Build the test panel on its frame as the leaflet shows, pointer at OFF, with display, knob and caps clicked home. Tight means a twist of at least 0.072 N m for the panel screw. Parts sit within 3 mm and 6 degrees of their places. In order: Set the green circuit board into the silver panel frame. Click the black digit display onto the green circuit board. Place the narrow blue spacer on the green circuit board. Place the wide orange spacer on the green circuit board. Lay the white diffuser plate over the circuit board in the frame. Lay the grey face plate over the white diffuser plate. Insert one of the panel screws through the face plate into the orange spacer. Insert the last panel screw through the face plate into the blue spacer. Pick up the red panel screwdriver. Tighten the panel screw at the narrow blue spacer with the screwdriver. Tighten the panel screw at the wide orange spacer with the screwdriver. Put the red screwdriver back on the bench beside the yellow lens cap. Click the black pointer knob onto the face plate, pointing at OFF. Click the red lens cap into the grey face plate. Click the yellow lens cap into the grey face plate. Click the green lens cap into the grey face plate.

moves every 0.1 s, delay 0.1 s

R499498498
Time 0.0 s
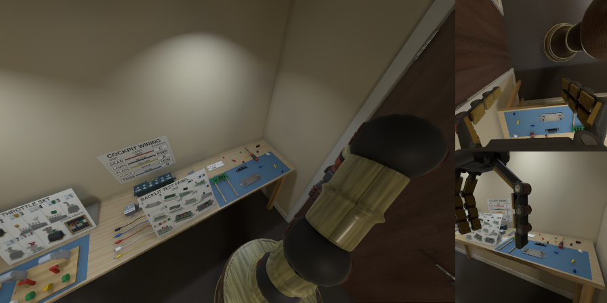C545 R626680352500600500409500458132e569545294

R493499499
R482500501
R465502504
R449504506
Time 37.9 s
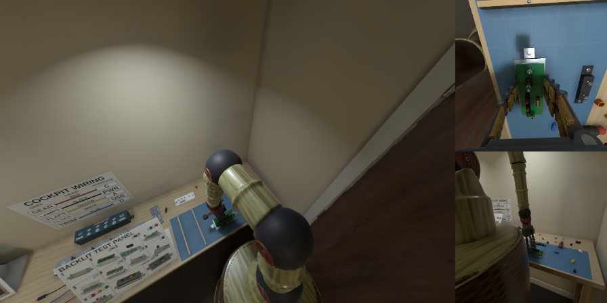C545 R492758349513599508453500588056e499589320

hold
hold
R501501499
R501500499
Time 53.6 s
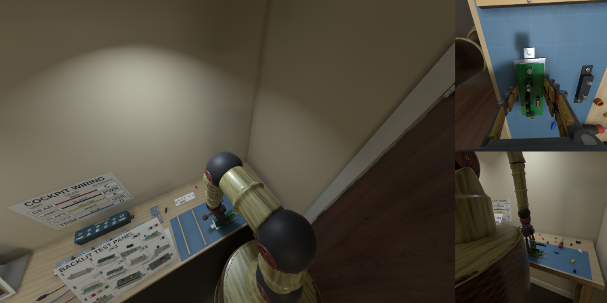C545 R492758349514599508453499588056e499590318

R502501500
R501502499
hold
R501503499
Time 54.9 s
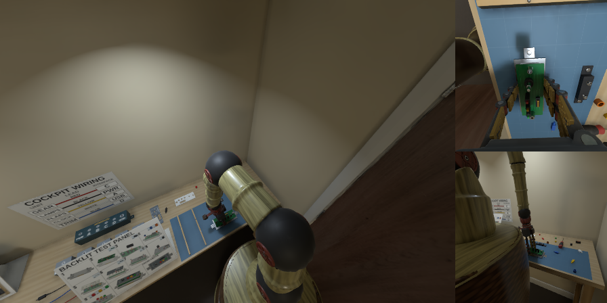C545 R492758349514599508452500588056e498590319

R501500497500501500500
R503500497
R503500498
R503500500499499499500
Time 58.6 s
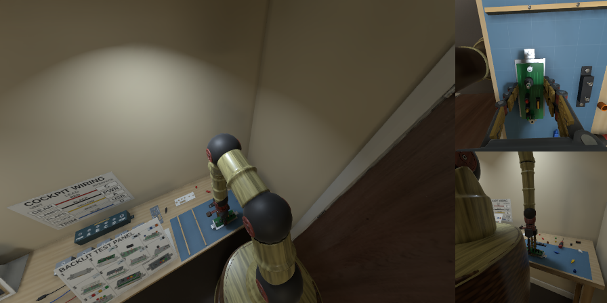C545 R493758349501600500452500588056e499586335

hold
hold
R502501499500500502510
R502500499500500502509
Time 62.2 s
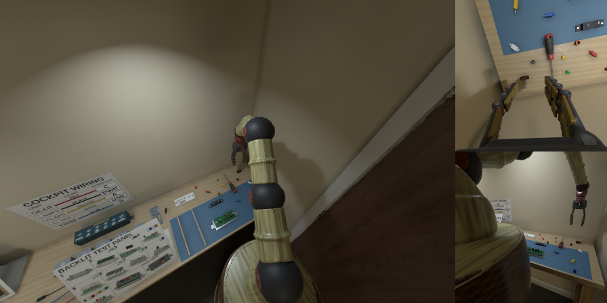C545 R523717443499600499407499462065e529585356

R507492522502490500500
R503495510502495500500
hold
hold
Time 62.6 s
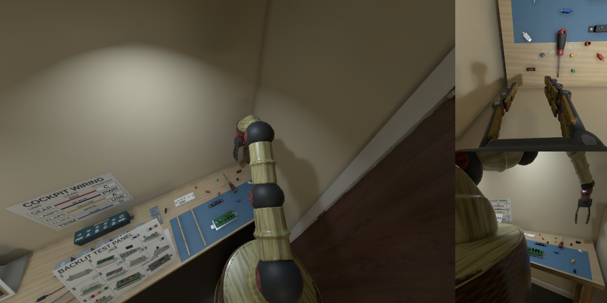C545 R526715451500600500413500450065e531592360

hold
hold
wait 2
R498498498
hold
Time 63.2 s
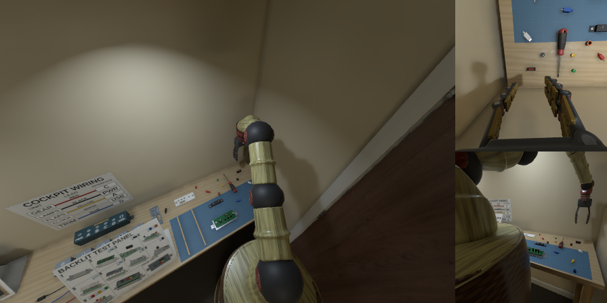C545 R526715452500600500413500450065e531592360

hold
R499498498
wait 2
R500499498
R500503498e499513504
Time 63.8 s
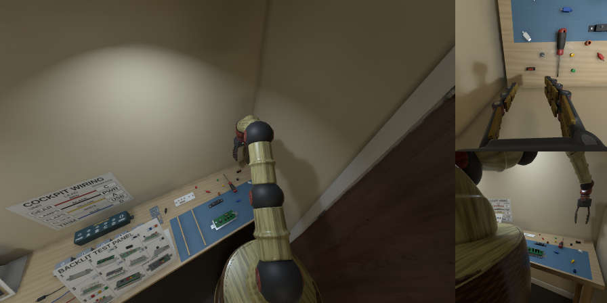C545 R525715451500600500413500450065e531592360

R500510498e499520504
R499518498e499527505
R499522498e499530506
R499519498e499528505
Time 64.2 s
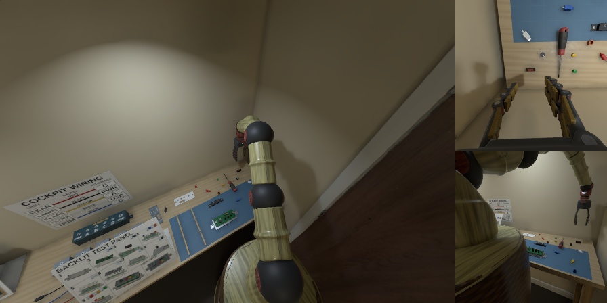C545 R525716452500600500413500450065e531593360

R500517498e499527504
R500515498e499526504
R500516498e499527504
R499516499e499527504
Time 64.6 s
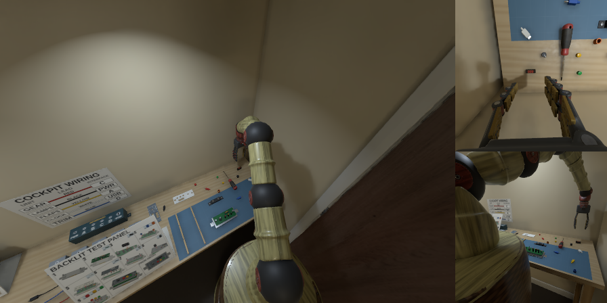C545 R525717451500600500413500450065e531593360

R499516499e499528504
R499516499e499527504
R500516498e499527504
R500517498e499527504
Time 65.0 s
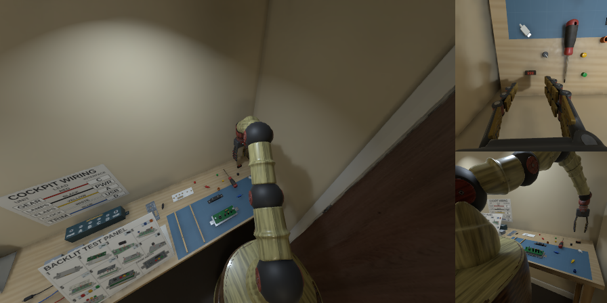C545 R525717452500600500413500450065e531593360

R500516498e499527504
R500516498e499527504
R499516499e499527504
R499517498e499527504
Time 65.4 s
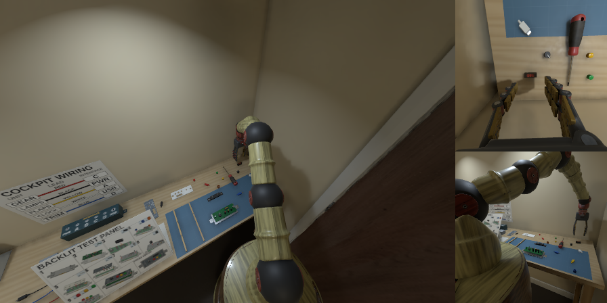C545 R525716452500600500413500450065e531593360

R499516498e499526504
R500512498e499524503
Re499519502
hold
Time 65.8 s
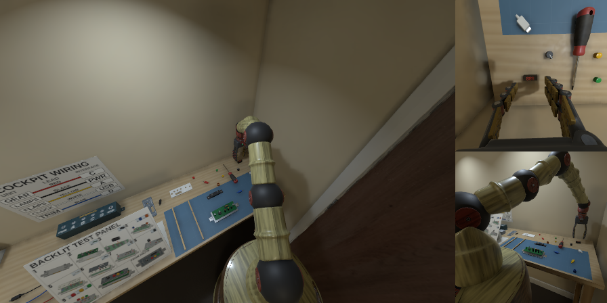C545 R525716451500600500413500450065e531593360

hold
hold
hold
hold
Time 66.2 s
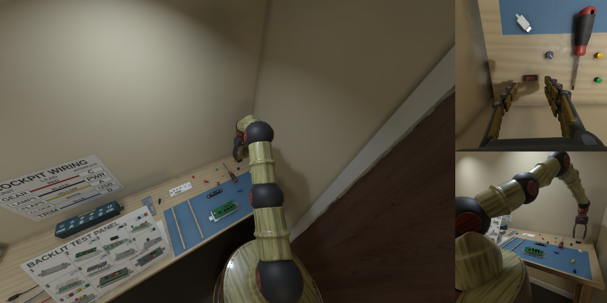C545 R525714452500600500413500450065e531592360

R500507498500501500490
R501514498500502500500
R501520497
R501518499
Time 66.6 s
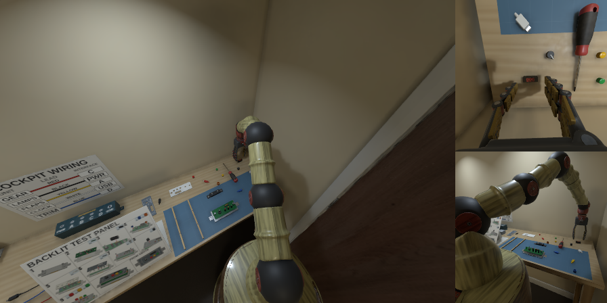C545 R526718452500600500413500451065e531594361

R500517498
R500513498
R499509498
R499505499
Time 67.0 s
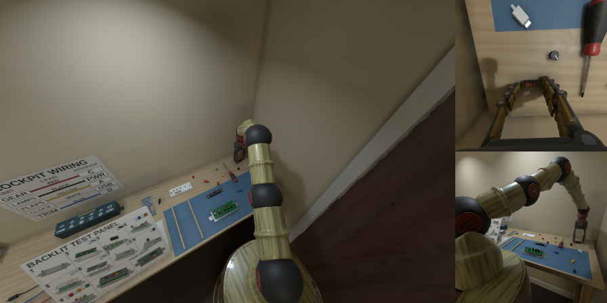C545 R526725451500600499412500452055e531598363

R499505499
hold
hold
R499499499500500500490
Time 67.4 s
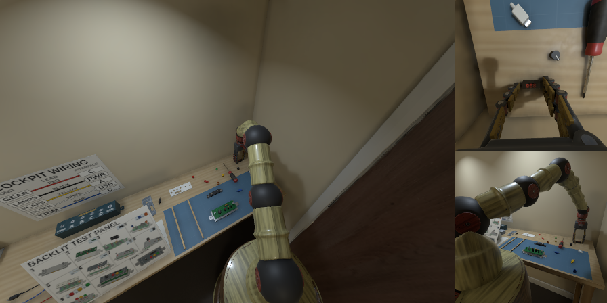C545 R526725453500600500412500452055e531599364

R499494499500500500490
R499494498500500500490
R500494497
hold
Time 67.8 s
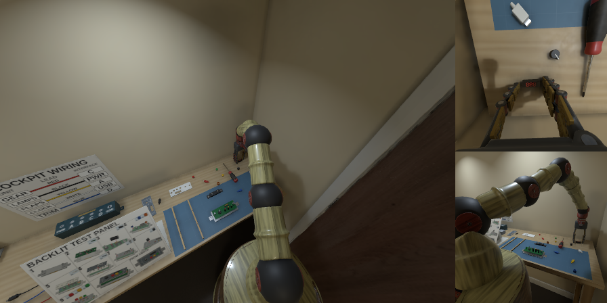C545 R526725452500600500412500452055e531598363

R500496498500500500479
hold
hold
hold
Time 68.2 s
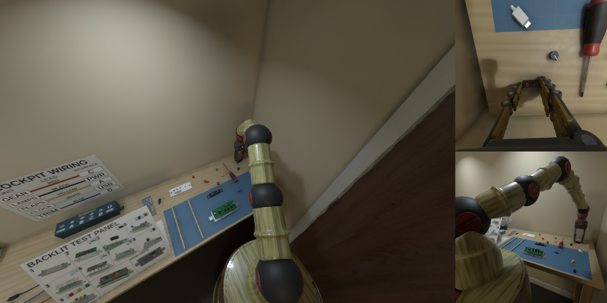C545 R526724451500600499412500452040e531598363

hold
hold
hold
R500487499
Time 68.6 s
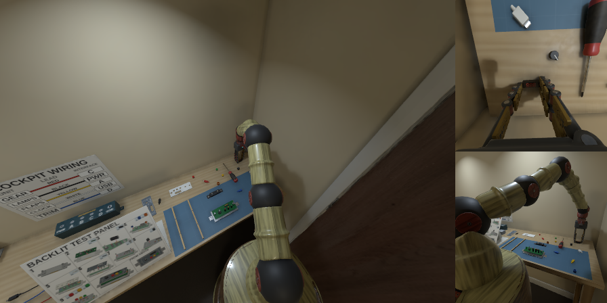C545 R526724451500600499412500452039e531598363

R500474499
R499459498
R497455491
R492462474
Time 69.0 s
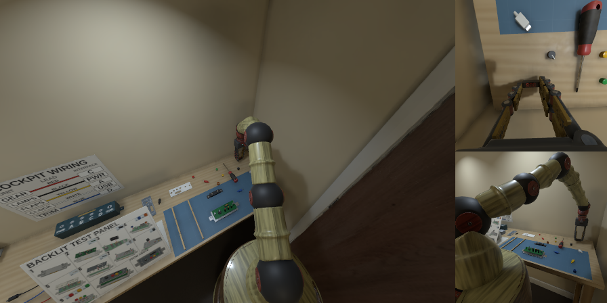C545 R526716451500600500412500452039e531593360

R487475455
R483489440
R482494436
R481498434
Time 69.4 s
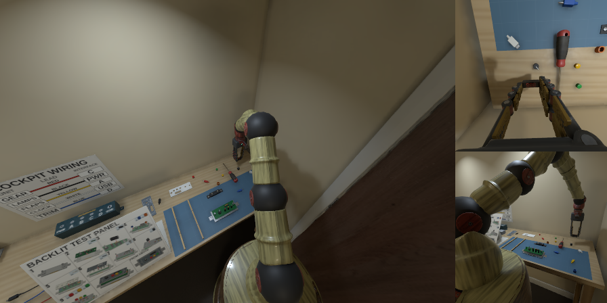C545 R521705437500600501412500452039e529576350

R482498435
R481498435
R482498435
R481498435
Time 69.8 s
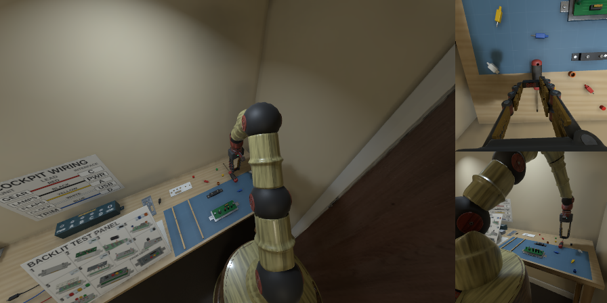C545 R514705412500600500412500452039e525561338

R482498435
R482498435
R482498435
R482498436
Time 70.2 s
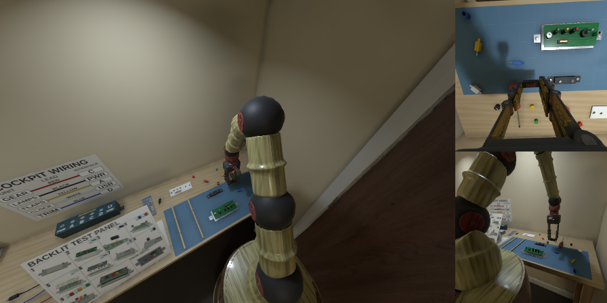C545 R506705386500600501412501452039e521552326

R483500439
R486506450
R490513463
R495517480
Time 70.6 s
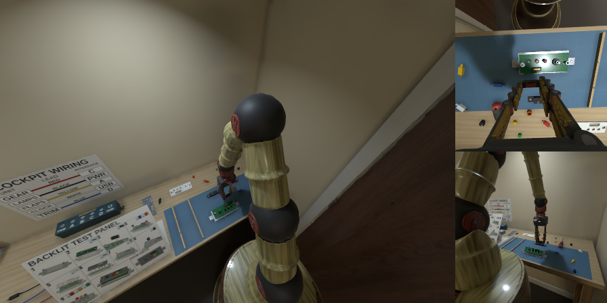C545 R499706364500600501412501452039e517546316

R499516493
R501509500
R502502500
hold
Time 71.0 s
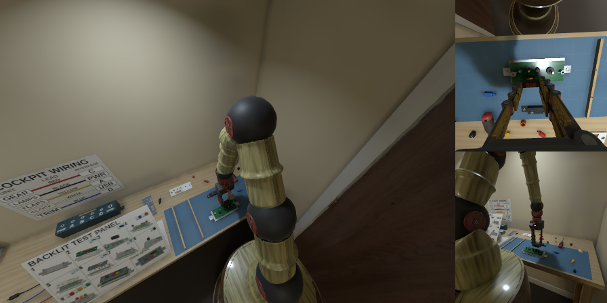C545 R498713358500600499412500452039e514548318

hold
hold
hold
hold
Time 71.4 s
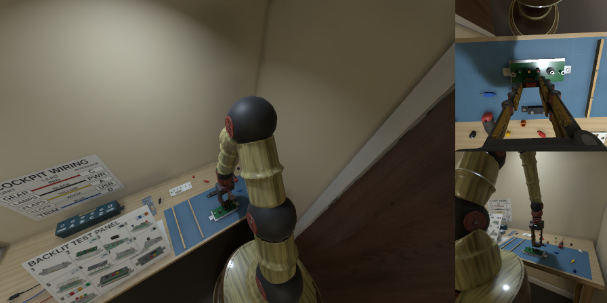C545 R498712358500600499412500452039e514548318

R502499501
hold
hold
hold
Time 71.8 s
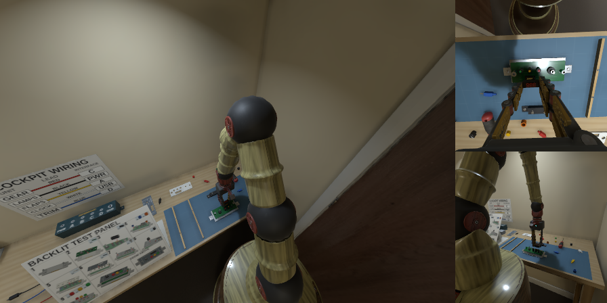C545 R498713359500600499412500452039e514548318

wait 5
R503499498
R504501497
R504504497
R503507498
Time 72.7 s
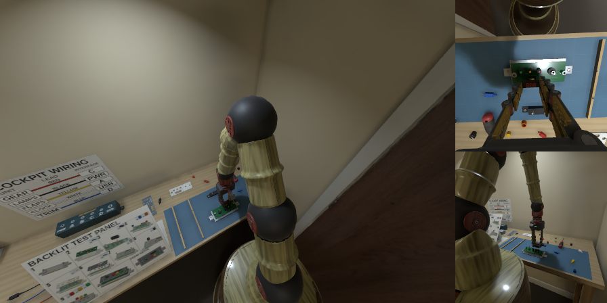C545 R499713358500600499412500452039e515548319

R501507499
R501505500501500500500
R501504500
R501503499
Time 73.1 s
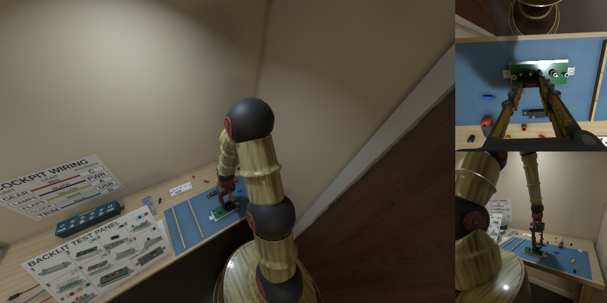C545 R499716358500600500412500452039e514550321

R501502499
hold
hold
R501501499
hold
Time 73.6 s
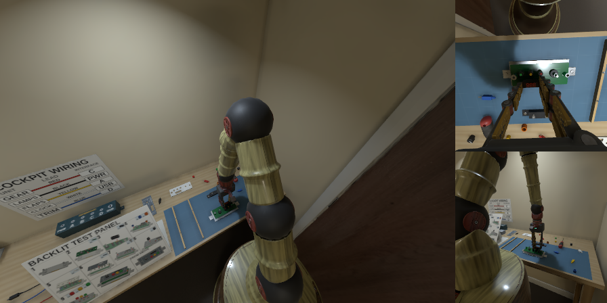C545 R499716358500600500412500452039e513551322

R501500500
R500500500
hold
R500500499
R500500498
R501500498
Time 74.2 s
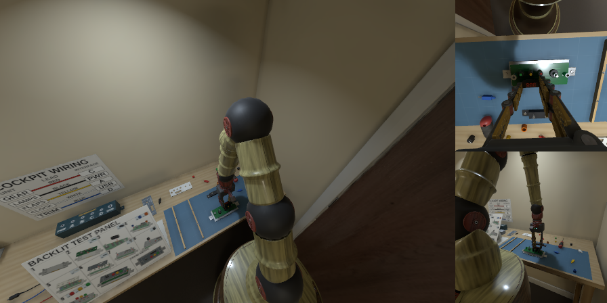C545 R499716358500600500412500452039e513551322

hold
R502500499
R502499500
R502499501
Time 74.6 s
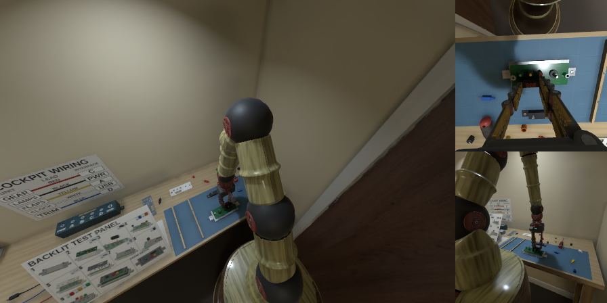C545 R499717358500600500412500452039e513551321

R501498501
R500498501
R500499500
hold
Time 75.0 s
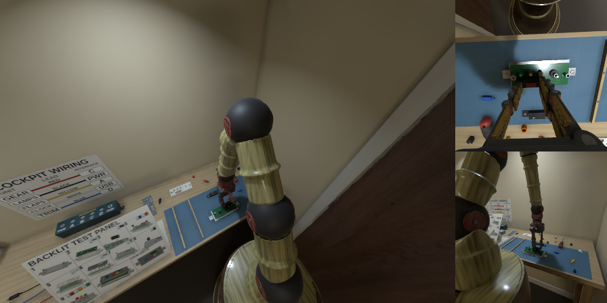C545 R499717358500600500412500452039e513551322

R501499500
R501499500
hold
hold
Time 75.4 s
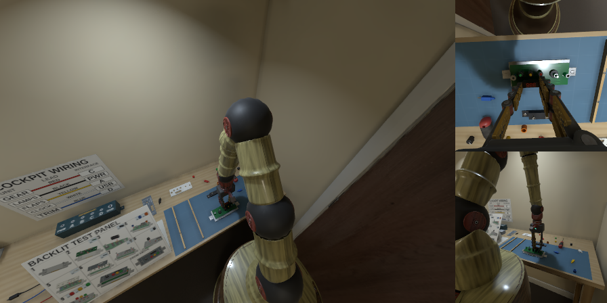C545 R499717358500600500412500452039e513551322

R501502500
R501505500
R501508499
R501510499
hold
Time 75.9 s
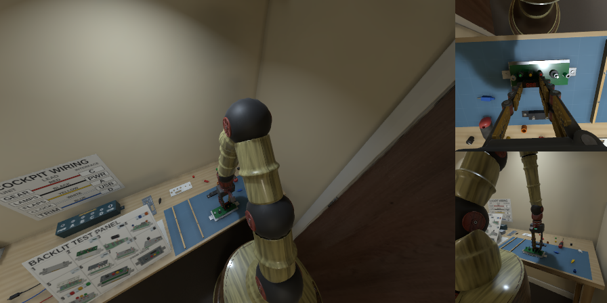C545 R498717359500600500412500452039e513551323

hold
R501506500
R501503500
R501500500
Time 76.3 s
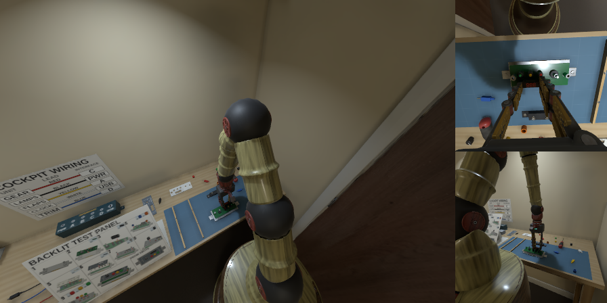C545 R498717359500600499412500452039e512552324

R501499500
hold
hold
R501498500500500501510
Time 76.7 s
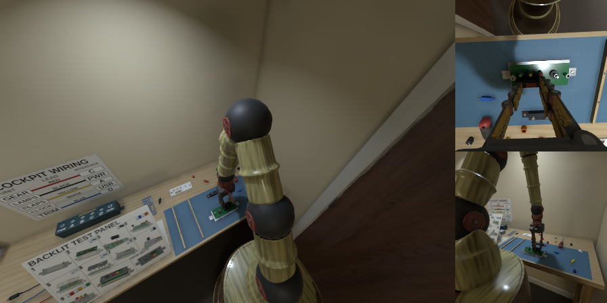C545 R499717358500600500412500452039e513551322

R501498500500500500507
hold
hold
hold
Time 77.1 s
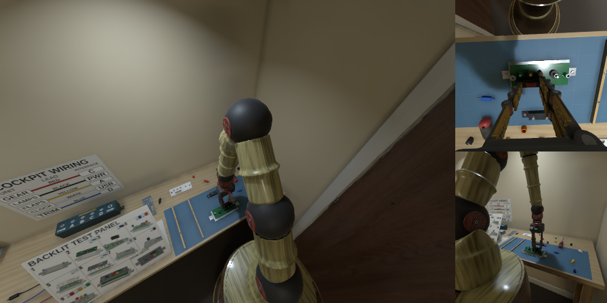C545 R499717358500600499412500452041e513551322

hold
R502493499
R501481499
R511473501501505501500
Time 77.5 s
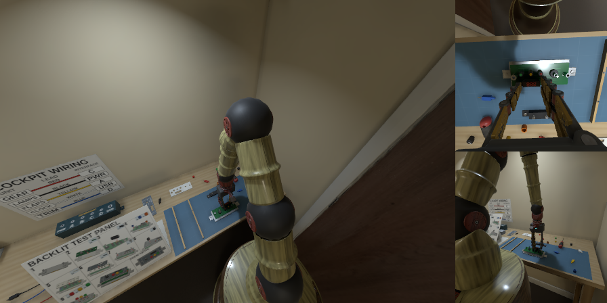C545 R499716358500600500412500452046e513551321

R527471504500514501500
R547479507500523500500
R559489511500530500500
R566497511500533499500
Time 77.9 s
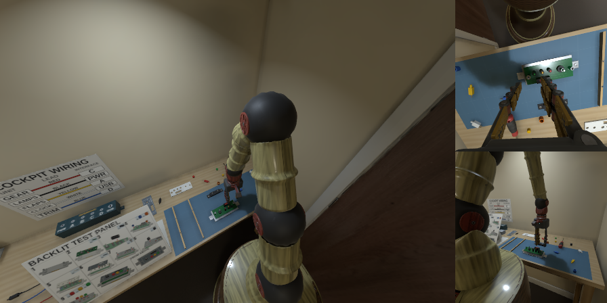C545 R511706360499600500404499472046e522544315

R568500512499535499500
R568499511499535499500
R568500511500535499500
R567499510500535498500
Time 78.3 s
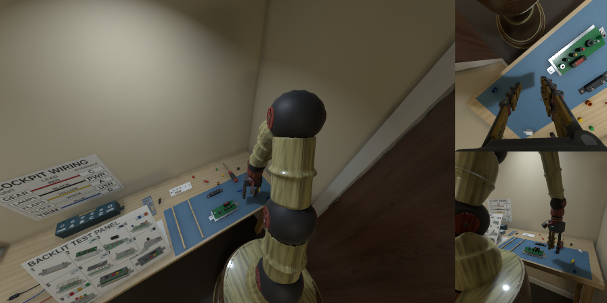C545 R537706364498600500402498519046e536544316

R566500510500535498500
R558505509500530498500
R544513507500523498500
R526519503500514498500
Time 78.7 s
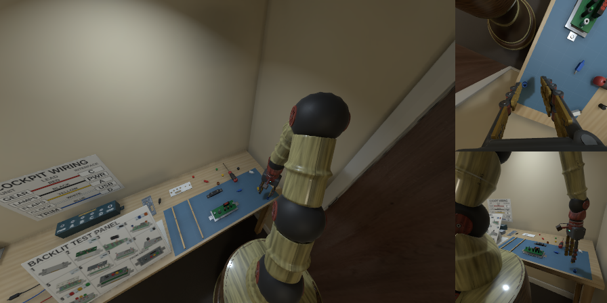C545 R561708369498600500419499559046e549546318

R511519501
R502514499
hold
hold
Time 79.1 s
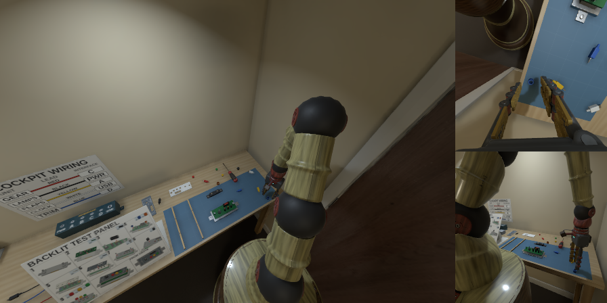C545 R566715369500600500425500566046e554551324

R500499499500500500500
R500499499
hold
hold
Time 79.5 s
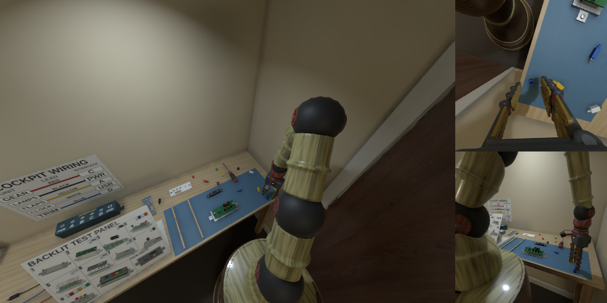C545 R566715369500600500425500566046e554552325

hold
R498498498
R498498497
hold
hold
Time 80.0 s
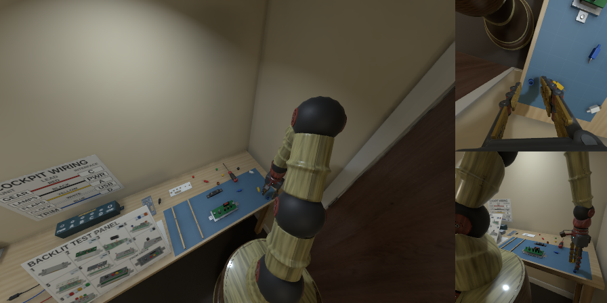C545 R566715369500600500425500566046e554552324

hold
R501506500500500500483
R502513501
R502518500
R502517501
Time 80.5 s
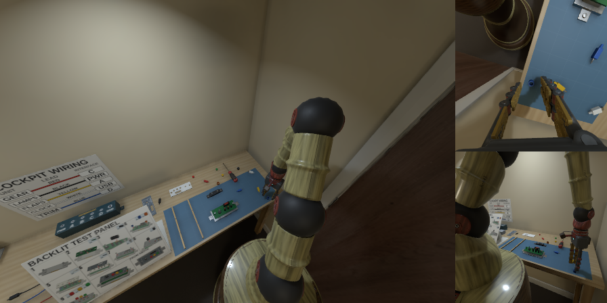C545 R566717369500600499425500566046e555554327

R501516499
R500513498
R499509498
R499506499
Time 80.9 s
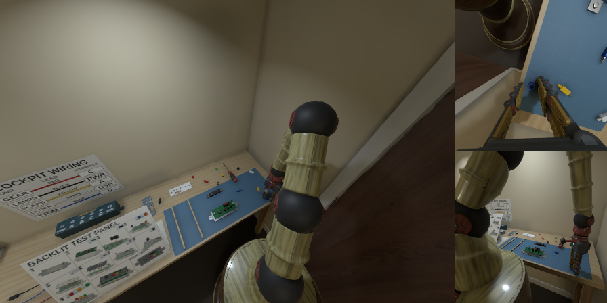C545 R567725369500600499425500566029e556558332

hold
hold
R500498500500500500490
R500495500500500500490
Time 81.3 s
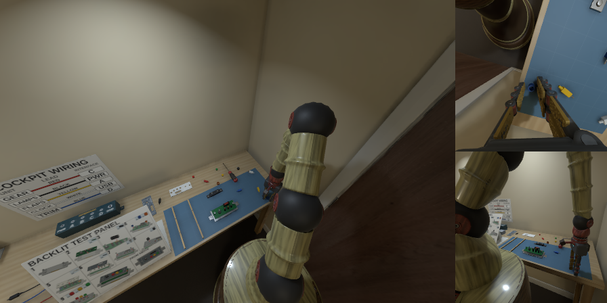C545 R567726370500600500425500566029e557559333

R499494500500500500490
R499495499
hold
R500498499500500500483
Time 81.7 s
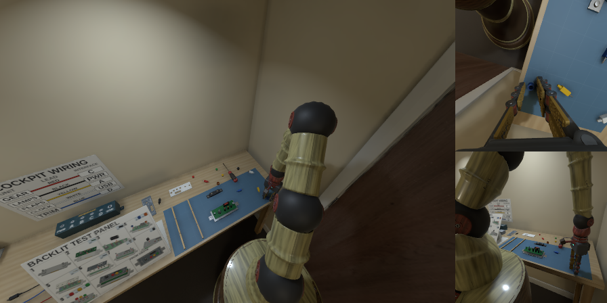C545 R566725370500600500425500566025e556559332

R500498499
hold
hold
R499486498
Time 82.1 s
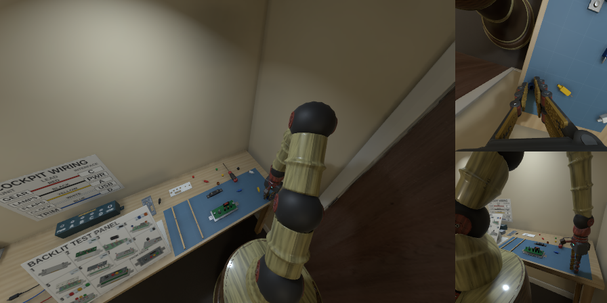C545 R567725370500600499425500566015e556559332

R499473499
R498459499
R493456496
R476463491500501500500
